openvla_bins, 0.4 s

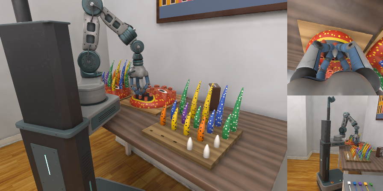R -21 -23 1032, 6 94 34, -26 -31 91, 12, tips 0 -15 156, 15 0 157, 0 16 156, -16 0 156. Base. Camera 1203, -3 -95 -32

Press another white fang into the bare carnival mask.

128 126 128 128 128 128 35 128 111 135 153 128 140 128 151 140 105 128 140 128 128 128
